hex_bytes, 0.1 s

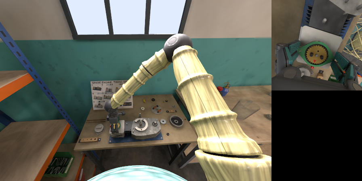R -159 672 404, 0 100 0, 7 0 -100, 102. Camera 1574, 0 61 79, 100 0 0

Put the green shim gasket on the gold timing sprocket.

7FF8008008008008002CE
